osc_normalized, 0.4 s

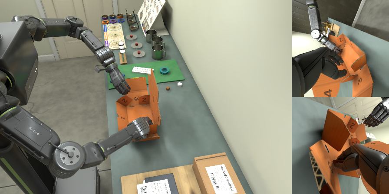R 569 -95 26, 43 8 -90, -20 98 0, 0, tips 14 35 104, 19 45 105, 4 44 105, -10 42 102, -22 41 91. L 481 107 119, 51 1 -86, -4 100 0, 21, tips 13 -24 104, 17 -57 105, 3 -59 105, -10 -58 102, -23 -60 92. Base. Camera 493 -759 889, 8 72 -69, 99 -13 -2

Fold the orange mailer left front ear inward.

[0.000, 0.000, 0.000, 0.000, 0.000, 0.000, 1.00, 0.000, 0.000, 0.000, 0.000, 0.000, 0.000, 0.000, 0.000, 0.000, 0.000, 0.000, 0.000, 0.000, 0.000, 0.000, 0.003, -0.002, -0.002, 0.000, 0.000, 0.000, 0.40, -0.006, 0.052, 0.014, 0.000, -0.025, 0.008, 0.002, 0.001, 0.006, 0.000, 0.000, 0.000, 0.000, 0.000, 0.000, 0.000, 0.000, 0.000]
